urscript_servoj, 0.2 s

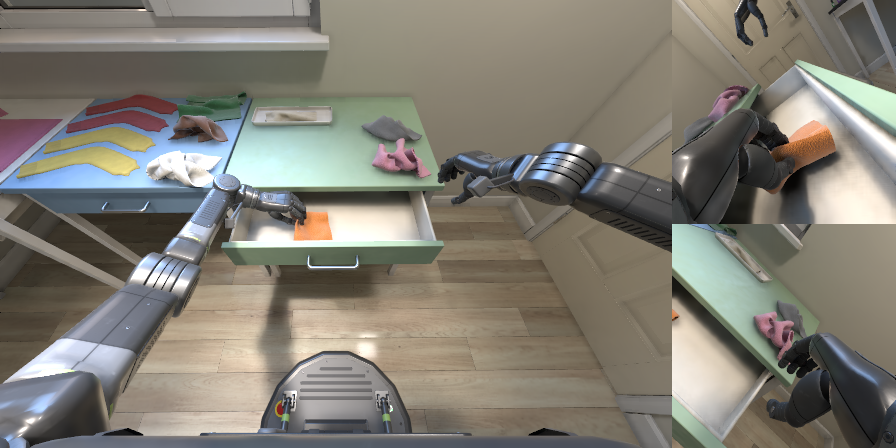R joints 87 72 -86 119 53 -47 45, 519 -270 881, 20 6 -98, 94 26 21, 45, tips 15 17 124, 21 77 125, 4 77 125, -12 78 121, -28 80 109. L joints 52 16 -26 39 94 -83 -98, 565 123 683, 0 -44 -90, 0 90 -44, 5, tips 16 -41 123, 21 -61 126, 4 -61 125, -13 -56 122, -28 -57 109. Torso joints 215. Base. Head 0 48. Camera 129 -1 1291, 58 0 -82, 0 -100 0
servoj([1.5112, 1.2548, -1.4935, 2.0694, 0.9174, -0.8228, 0.7875]) # right
rq_move(136) # right
set_thumb([0.015, 0.017, 0.124]) # right
set_index([0.021, 0.077, 0.125]) # right
set_middle([0.004, 0.077, 0.125]) # right
set_ring([-0.012, 0.078, 0.121]) # right
set_little([-0.028, 0.080, 0.109]) # right
servoj([0.9161, 0.2848, -0.4519, 0.6779, 1.6372, -1.4498, -1.7058]) # left
rq_move(241) # left
set_thumb([0.016, -0.041, 0.123]) # left
set_index([0.021, -0.061, 0.126]) # left
set_middle([0.004, -0.061, 0.125]) # left
set_ring([-0.013, -0.056, 0.122]) # left
set_little([-0.028, -0.057, 0.109]) # left
set_torso([0.215])
set_base([0.000, 0.000, 0.0000])
set_head([0.0000, 0.8368])

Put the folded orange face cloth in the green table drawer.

set_middle([0.004, 0.076, 0.125]) # right
set_ring([-0.013, 0.077, 0.121]) # right
servoj([0.9153, 0.2892, -0.4521, 0.6711, 1.6332, -1.4484, -1.7213]) # left
rq_move(255) # left
set_thumb([0.017, -0.055, 0.117]) # left
set_index([0.020, -0.050, 0.121]) # left
set_middle([0.004, -0.056, 0.123]) # left
set_ring([-0.012, -0.056, 0.121]) # left
set_little([-0.028, -0.058, 0.109]) # left
set_head([-0.0021, 0.8370])
